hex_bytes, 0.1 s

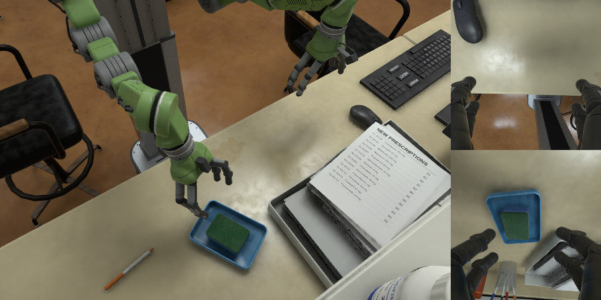R -34 706 322, 36 90 -23, 55 0 84, 79, tips 18 -47 146, 18 48 147, -18 48 146, -18 -48 146. L 250 670 657, 0 100 0, -84 0 -55, 126, tips 18 74 147, 18 -74 147, -18 -74 147, -18 74 147. Camera 845, 0 85 53, 100 0 0

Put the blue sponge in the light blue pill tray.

done
